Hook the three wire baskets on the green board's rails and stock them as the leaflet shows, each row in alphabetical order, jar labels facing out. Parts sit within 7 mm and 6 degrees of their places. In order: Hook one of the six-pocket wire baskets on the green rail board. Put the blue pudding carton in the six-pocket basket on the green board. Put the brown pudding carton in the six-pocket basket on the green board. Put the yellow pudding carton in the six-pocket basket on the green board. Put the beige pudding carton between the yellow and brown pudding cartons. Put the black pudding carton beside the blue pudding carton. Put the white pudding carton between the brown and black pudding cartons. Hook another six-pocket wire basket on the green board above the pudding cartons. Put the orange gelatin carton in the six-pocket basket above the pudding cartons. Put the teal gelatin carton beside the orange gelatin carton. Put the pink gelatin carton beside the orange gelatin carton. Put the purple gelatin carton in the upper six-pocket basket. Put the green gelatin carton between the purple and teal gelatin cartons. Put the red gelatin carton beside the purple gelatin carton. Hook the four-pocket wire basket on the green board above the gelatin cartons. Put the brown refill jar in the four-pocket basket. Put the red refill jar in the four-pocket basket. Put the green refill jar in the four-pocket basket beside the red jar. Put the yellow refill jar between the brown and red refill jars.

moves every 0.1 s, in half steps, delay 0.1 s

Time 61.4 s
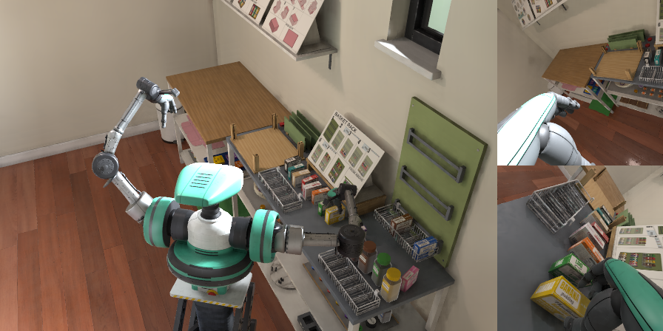C536 R586859656519598508458501591032t515514625i515579625m506543575r490540566l479539559e580803549 L408735664500600500478500403096t515512623i521394624m504394625r487393622l472396602e357742594

hold
hold
Rt500506500i500495500
hold
Rt500506500i500495500
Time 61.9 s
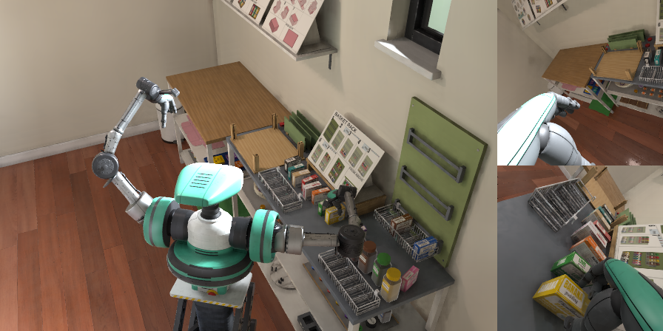C536 R586860656519598508458500591030t515515625i515578625m506543575r490540566l479539559e580803549 L407735664500600500478500403096t515512623i521394624m504394625r487393622l472396602e357742594

R500500500t500505500i500495500
Rt500505500i500495500
Rt500505500i500495500
Rt500505500i500495500
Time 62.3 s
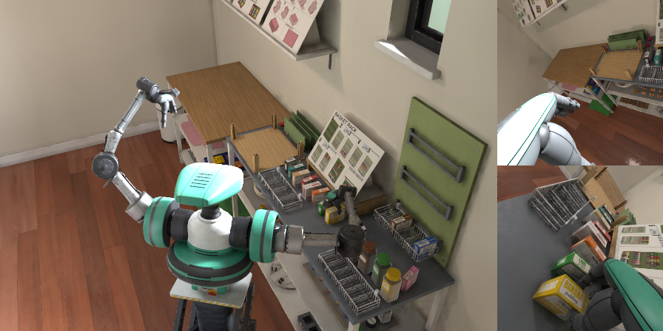C536 R586860656519598508458500591020t515523625i515571626m506543575r490540566l479539559e580803549 L407735664500600500478500403096t515512623i521394624m504394625r487393622l472396602e357742594

Rt500502499i500498499
Rt500507498i501492498m500500498r500500498l500500499
Rt501514496i502485496m500500497r500500497l500500497
Rt501518495i502482495m500500497r500500497
Rm500500497r500500497l501500497
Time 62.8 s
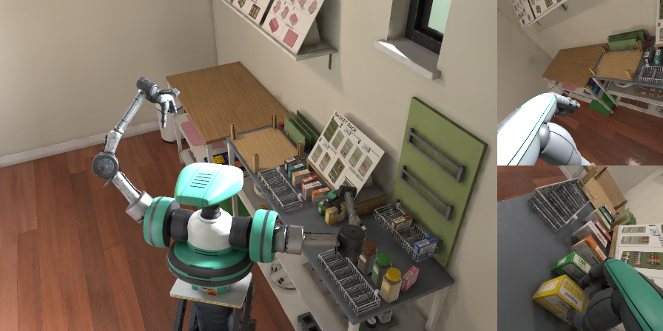C536 R586861656519598508458500591016t515525624i515569625m506543572r490540564l479539558e580803549 L408735664500600500478500403096t515512623i521394624m504394625r487393622l472396602e357742594

Rm500500497r500500497
Rm500500497r500500497l501501498
R498490500m500500497r500500497l500501498
R498472500
R500450500m500500497r500501497l500500498
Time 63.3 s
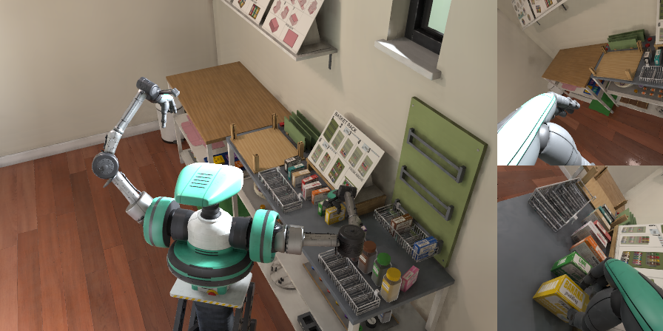C536 R586860656518598508458500591015t515526624i515569625m507543568r490540560l479540554e580803549 L408735664500600500478500403096t515512623i521394624m504394625r487393622l472396602e357742594

R502430498
R511420491m500500497l500501498
R522414482
R537416472500502500500m500501498r500501499
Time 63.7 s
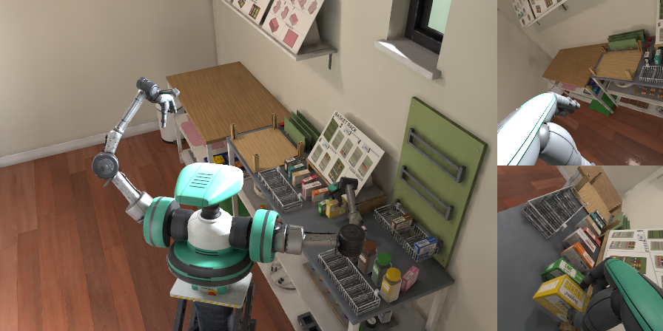C536 R587847656519598508458500591015t515526624i515569625m507543565r490541558l479540552e580801548 L407735664500600500478500403096t515512623i521394624m504394625r487393622l472396602e357742594

R551424459
R562436451500502500500
R568448445m500501500r499501499l500501499
R576458446500502498500
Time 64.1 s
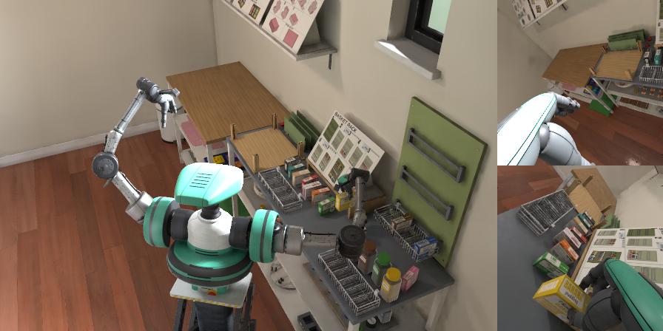C536 R597831648519598509459500591016t515526624i515569625m507544563r490541557l478541551e580798543 L408735664500600500478500403096t515512623i521394624m504394625r487393622l472396602e357742594

R582464449
R587470457498502500500
R592478472498502500500
R592488490
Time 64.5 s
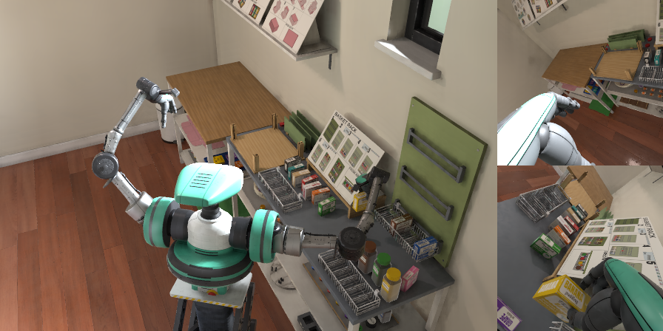C536 R614823637519598509460500592016t515526624i515569625m507545563r490542556l478542551e579797542 L407735664500600500478500403096t515512623i521394624m504394625r487393622l472396602e357742594

R586496506500502498500
R571502516
R552504520
R532504516e499492548
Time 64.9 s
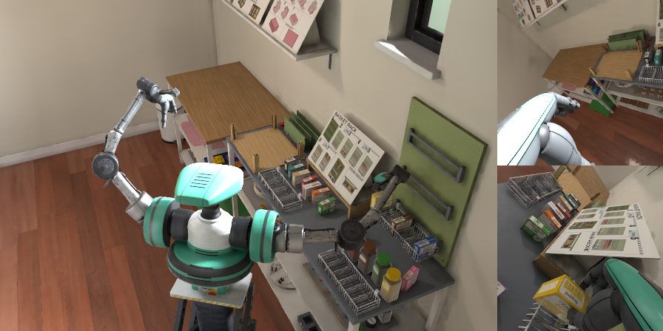C536 R632822637519598509461499592016t515526624i515569625m507545563r490542556l478542551e580799555 L408735664500600500478500403096t515512623i521394624m504394625r487393622l472396602e357742594

hold
R502498502
hold
hold
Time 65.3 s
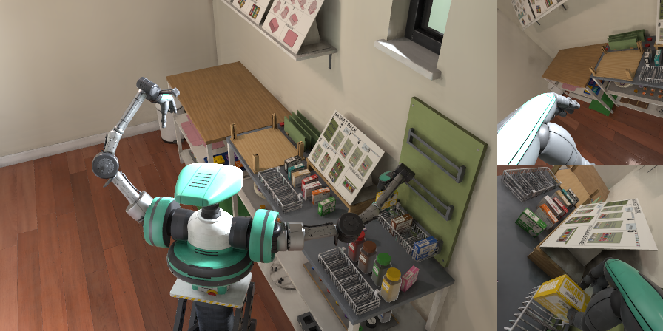C536 R637822639520598509461500592016t515526624i515569625m507545563r490542556l478542551e580798561 L408735664500600500478500403096t515512623i521394624m504394625r487393622l472396602e357742594

R509508505
R519518508498498500500
R521530508
R515540508
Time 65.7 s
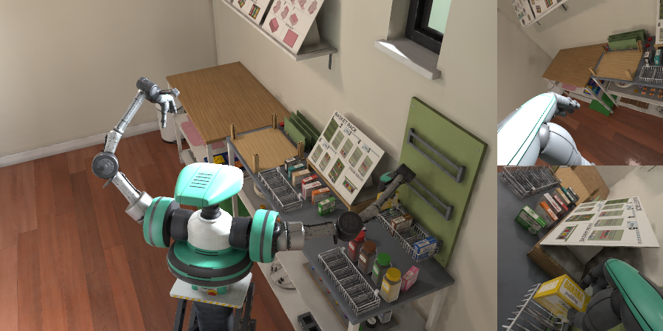C536 R639824639520598508460500592016t515526624i515569625m507545563r490542556l478542551e580798565 L407735664500600500478500403096t515512623i521394624m504394625r487393622l472396602e357742594

R508550503
R502550500
R500546498
R500538498
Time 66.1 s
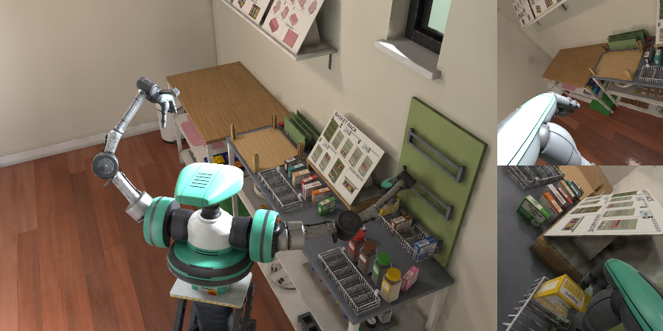C536 R641834641520598508460501592016t515526624i515569625m507545563r490542556l478542551e579801567 L408735664500600500478500403096t515512623i521394624m504394625r487393622l472396602e357742594

R500530500
R500522500t500516496r500501500
R500512500
hold
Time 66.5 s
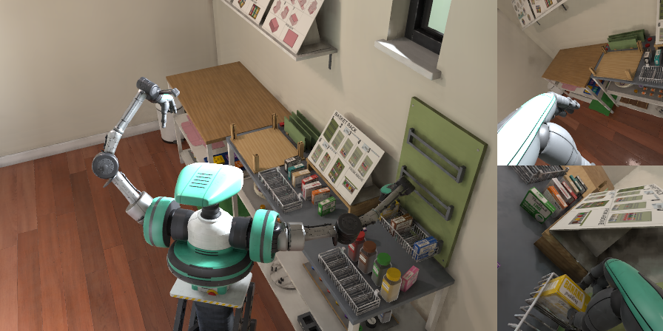C536 R641841641520598508460501592016t515526624i515569625m507545563r490542556l478542551e580803565 L408735664500600500478500403096t515512623i521394624m504394625r487393622l472396602e357742594

hold
Rt500512497i502487497
Rt500504499i501496499
Rt500499500i500501500
Rt500499500i500501500
Rt500498500i500502500
Rt500498500i500502500
Rt500494500i500505500m500499502r500499501l500499501
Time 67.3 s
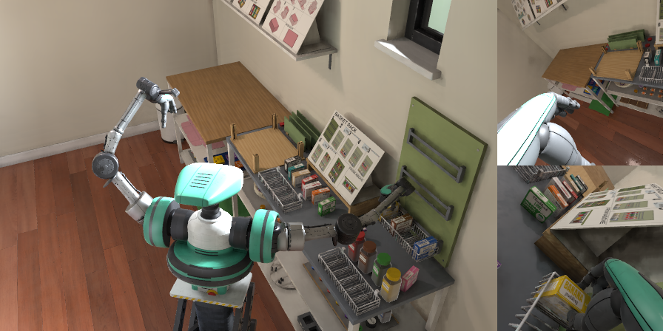C536 R641842641520598508460501592020t514523624i515571625m507545563r490543556l478542550e580803565 L408735664500600500478500403096t515512623i521394624m504394625r487393622l472396602e357742594

Rt500492500i500507500m500499505r500500503l501497503
Rm500498507r500499504l500499504
Rm500499507r500498507l500499503
Rm500500506l501499505
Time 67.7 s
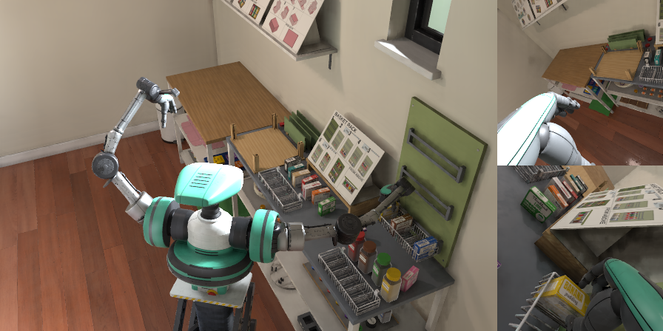C536 R641842641520598508460501592030t514516624i515578625m507544568r490542559l478540553e580803565 L408735664500600500478500403096t515512623i521394624m504394625r487393622l472396602e357742594

Rt501500500r500499505l501499504
R498498500r500500502l501500504
R498484500r500500502l500500502
R500470500r500500501
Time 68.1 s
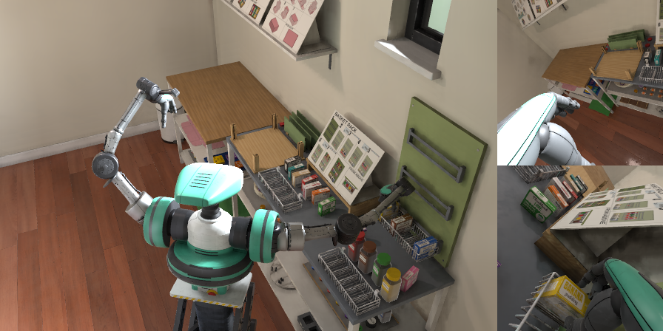C536 R641842641520598508460501592031t515515624i515579625m507544574r490540565l479539558e580803565 L408735664500600500478500403096t515512623i521394624m504394625r487393622l472396602e357742594

R494456497
R487450494
R469452487
R450456478
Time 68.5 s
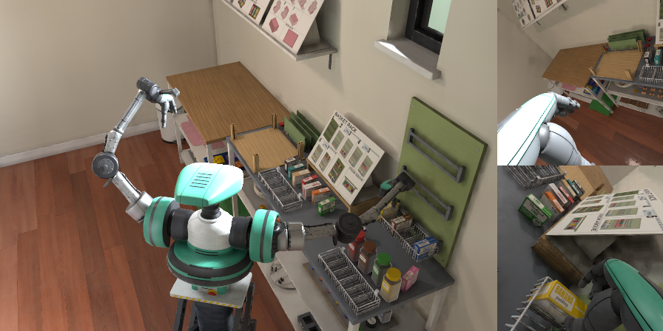C536 R640834640520598508460501592031t515515624i515579625m507544574r490540566l478539559e580801564 L408735664500600500478500403096t515512623i521394624m504394625r487393622l472396602e357742594

R433456470
R423454467
R419454467
R419454467
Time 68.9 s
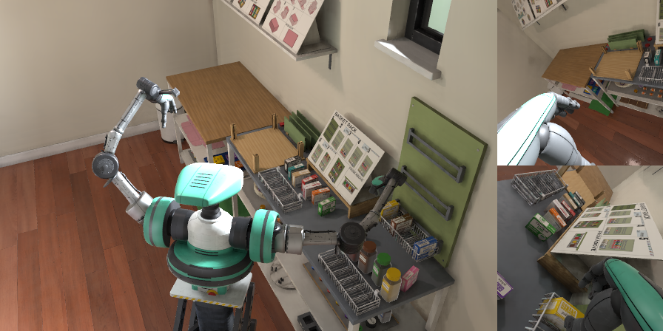C536 R627824634521597508460501592031t515515624i515579625m507544574r490540566l478539559e580799547 L408735664500600500478500403096t515512623i521394624m504394625r487393622l472396602e357742594

R421454467e487488438
R425454469
R437462473
R450470478500498502500
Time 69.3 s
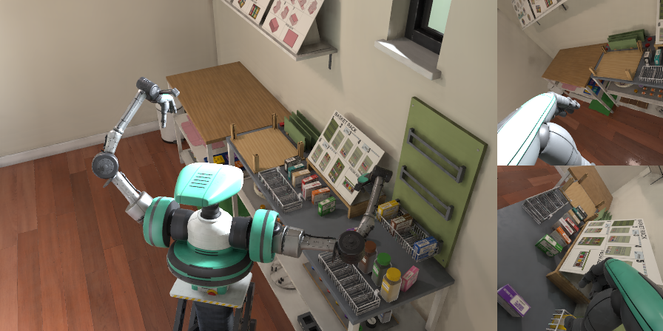C536 R610815628521597508460501592031t515515624i515579625m507544574r490540566l478539559e577795534 L407735664500600500478500403096t515512623i521394624m504394625r487393622l472396602e357742594

R471482489
R490494497
hold
hold
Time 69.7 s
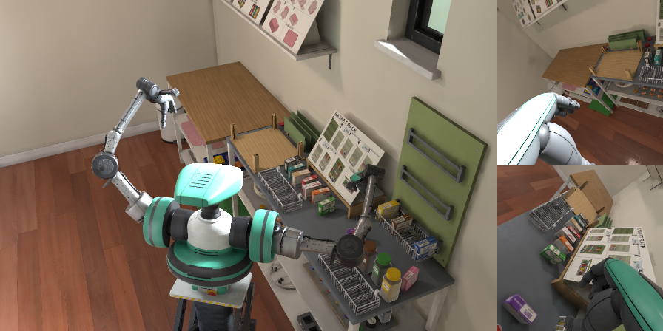C536 R603811625521598508460501591031t515515624i515579625m507544574r490540566l478539559e576795530 L407735664500600500478500403096t515512623i521394624m504394625r487393622l472396602e357742594

hold
R498492498 L498492498
R498482498502500500500e499480494 L498482496e501484494
R500470498e497462492 L498470496e499468490
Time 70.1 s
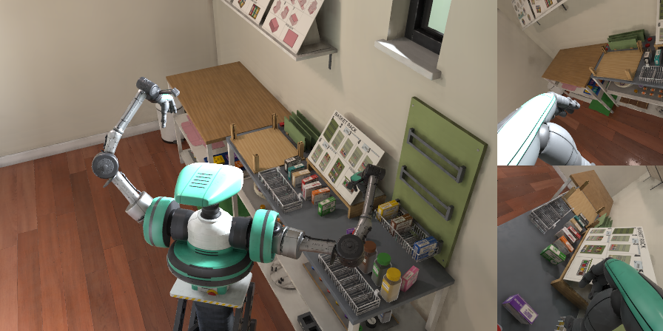C536 R603810624520598508460501591031t515515624i515579625m507544574r490540566l478539559e576795530 L407735664500600500478500403096t515512623i521394624m504394625r487393622l472396602e357742594

R500460496e499450492 L499460494502500500500e497456488
R498454498e500450496 L498456496e501452490
R498448500e502452500 L500448498e507448493
R500448500e502454502 L500448502e509448495
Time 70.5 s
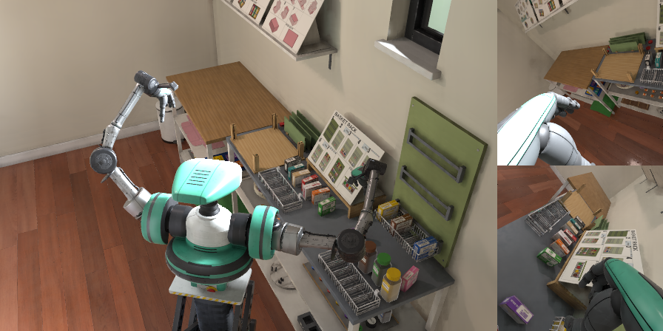C536 R603802624520598509460500591031t515515624i515579625m507544574r490540566l478539559e576785528 L407727663500600501477501403096t515512623i521394624m504394625r487393622l472396602e357734592

R502454500e500456500 L502454502e505452494
R500458502e500458498 L500458502e501454494
R500458500e500456498 L500458500e501454494
R500456500e500456498 L498458500e501454494
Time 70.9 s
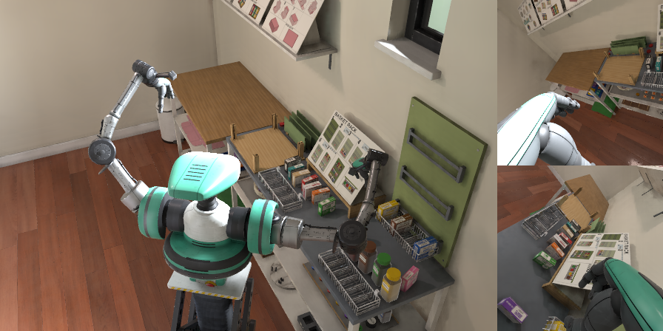C536 R603792624520598509460500591031t515515624i515579625m507544574r490540566l478539559e576776529 L407716663499600501477501403096t515512623i521394624m504394625r487393622l472396602e359723591

R500460500e500458498 L500460500e501456494
R500460502e500458498 L500460502e502456496
R500462502e500460498 L502460502e500458496
R500460500e500458498 L502458502e500456496
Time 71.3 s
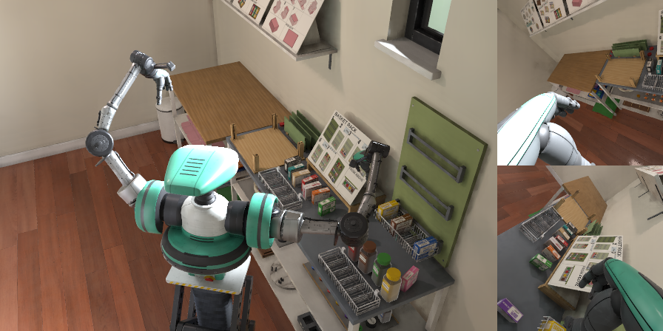C536 R603782624520598509460500591031t515515624i515579625m507544574r490540566l478539559e576767529 L407707663500600501478501403096t515512623i521394624m504394625r487393622l472396602e359713589

R500458500e500456498 L500458500e500454496
R500458500e500456500 L500458500e500456496
R500460500e500458500 L500460502e500456498
R500458500e500458500 L500458502e502456498
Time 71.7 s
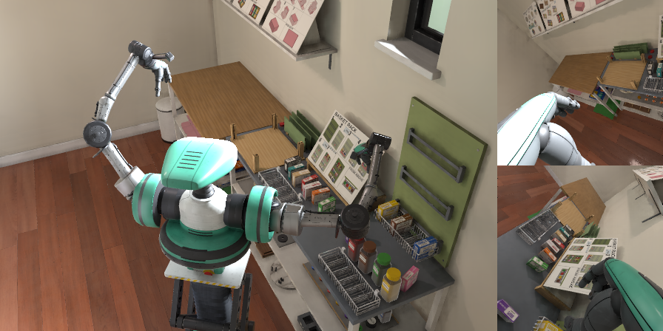C536 R603774624520598509460500591031t515515624i515579625m507544574r490540566l478539559e576758529 L407698663500600501478501403096t515512623i521394624m504394625r487393622l472396602e360704589

R500460502e500458500 L500460502e500458498
R500462502e500458500 L500464502e498458498
R500462500e500456498 L500464502498500500500e498458500
R500460500e500454498 L500460500e498456500
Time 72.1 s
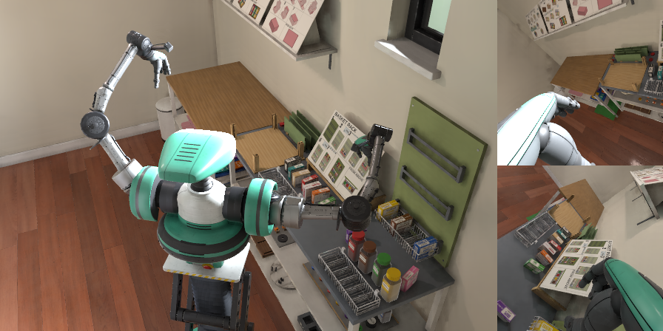C536 R603765624520598509460500591031t515515624i515579625m507544574r490540566l478539559e576749529 L407690664500600501477501403096t515512623i521394624m504394625r487393622l472396602e360695588

R500464500e498452496 L500464500e494458499
R500472502e498454496 L500472502e490464497
R498484500e498468496 L500482502e494478499
R500494500e498488496
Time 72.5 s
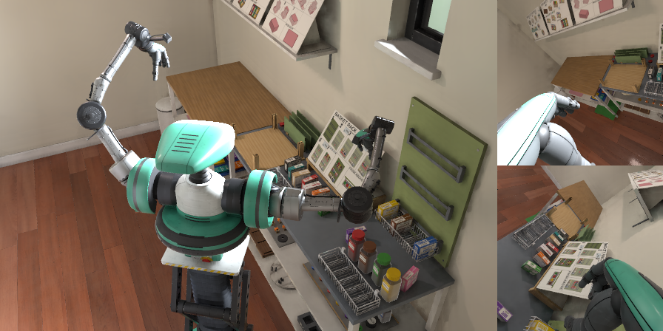C536 R603757625520598509460500591031t515515624i515579625m507544574r490540566l478539559e576739528 L408682664500600500477500403096t515512623i521394624m504394625r487393622l472396602e359686588

Re500502500
hold
hold
hold
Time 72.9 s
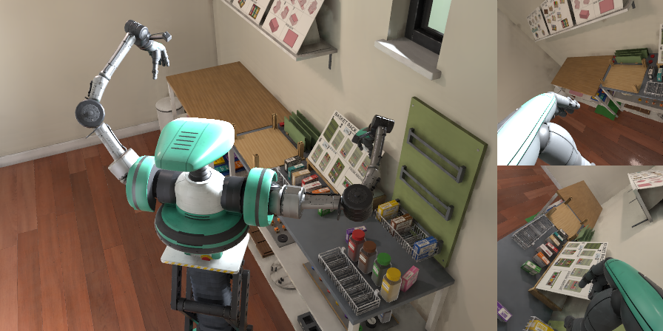C536 R603757625520598509460500591031t515515624i515579625m507544574r490540566l478539559e576737528 L407682664500600500477500403096t515512623i521394624m504394625r487393622l472396602e359685588

B501500501
B505501507
B512504517
R499500506498500500500 B521507527
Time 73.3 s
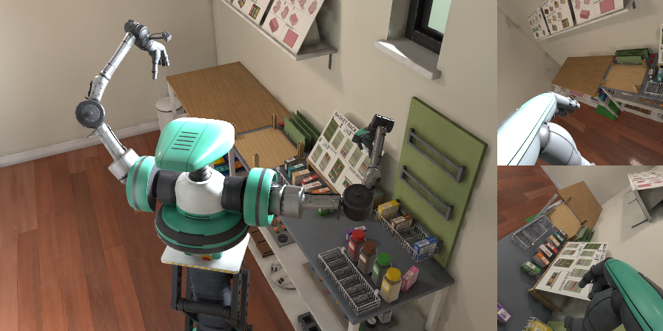C536 R603757626520598509459500591031t515515624i515579625m507544574r490540566l478539559e576738530 L407681664500600500478500402096t515512623i521394624m504394625r487393622l472396602e359685589

R497500512 B529509537
B534511544
B537512548
B537512549
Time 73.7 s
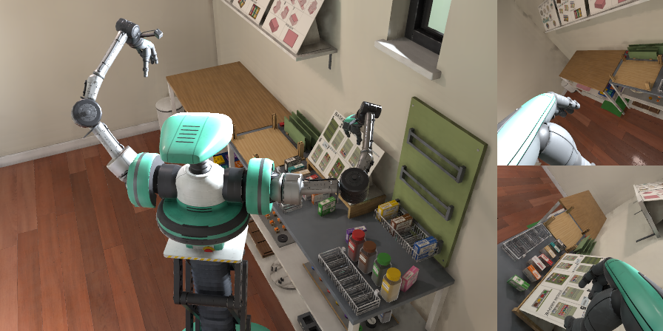C536 R593757653519598511450500586031t515515624i515579625m507544574r490540566l478539559e577738555 L394681671500600500488500401096t515512623i521394624m504394625r487393622l472396602e354685591

B534511546
B530510539
B524508531
B515505520
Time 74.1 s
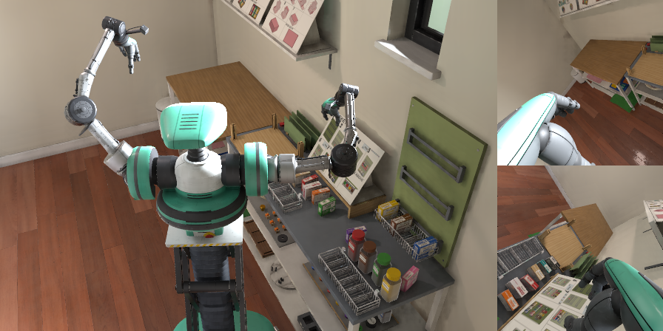C536 R577757688518598512439501579031t515515624i515579625m507544574r490540566l478539559e574738587 L377682679500600500502500400096t515512623i521394624m504394625r487393622l472396602e348685593

B507502509
B506499507
B512497514
B521496524
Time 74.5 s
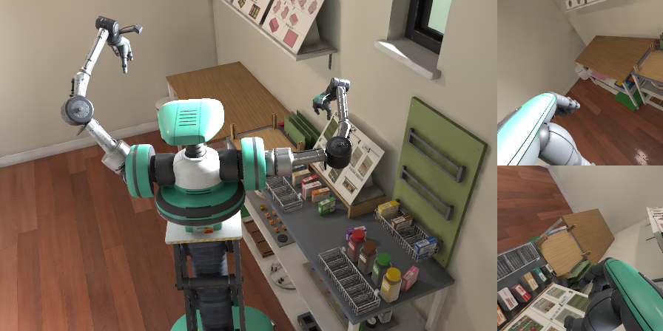C536 R570757697517598513435501576031t515515624i515579625m507544574r490540566l478539559e572738597 L371682680500600500506500400096t515512623i521394624m504394625r487393622l472396602e346685593

B529496532
B534495538
B537495542
B539494544
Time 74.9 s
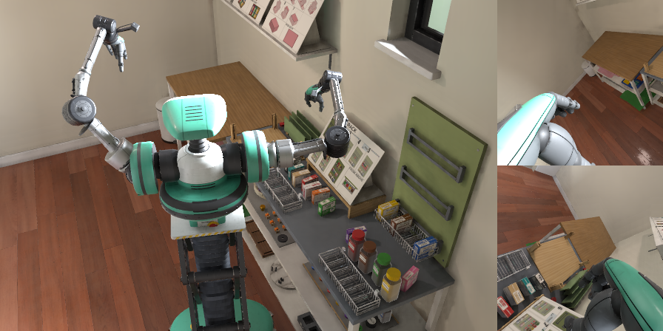C536 R561757719516598515429500570031t515515624i515579625m507544574r490540566l478539559e571738620 L365681684500600500515500401096t515512623i521394624m504394625r487393622l472396602e347685596

B537494543
B533495539
B528496533
B522497525
